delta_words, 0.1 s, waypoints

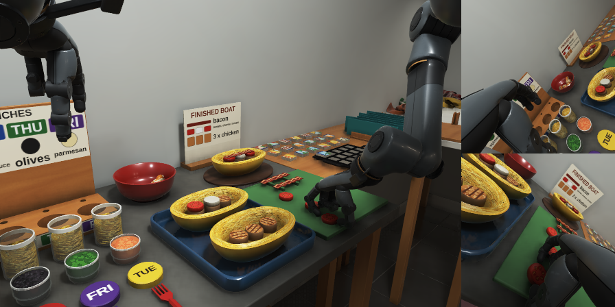R 225 381 687, 0 100 1, -58 -1 81, 25, tips 17 18 108, 27 75 109, 6 44 75, -13 40 66. L -214 93 446, -6 98 16, 29 17 -94, 75, tips 17 -1 124, 28 -93 125, 6 -92 125, -13 -40 66. Base. Camera 392, 0 31 95, 100 -1 0

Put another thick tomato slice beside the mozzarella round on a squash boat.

R right 1 down 1 away 1 tipaway 0 close 7t500503500i500493500m500500500r500500500 L right 0 tipright 1 close 1t500500500i500500500m500500500r500500500 B500500500
